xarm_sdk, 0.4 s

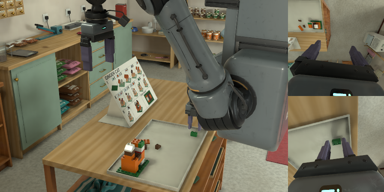R 371 -400 51, -1 0 -100, -99 -14 1, 38. L 440 230 533, 0 0 -100, 0 100 0, 94. Base. Camera -202 997 831, 49 -78 -38, -85 -53 0
right.set_servo_cartesian([371.0, -399.5, 51.1, 179.6, 0.1, -82.0])
right.set_gripper_position(347)
left.set_servo_cartesian([439.9, 230.0, 532.7, 180.0, 0.0, 180.0])
left.set_gripper_position(850)
base.move(0.0, 0.0, 0.0)

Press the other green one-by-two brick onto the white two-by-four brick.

right.set_servo_cartesian([371.0, -398.3, 45.0, 179.7, 0.0, -81.8])
left.set_servo_cartesian([440.1, 230.0, 532.7, 180.0, 0.0, 180.0])
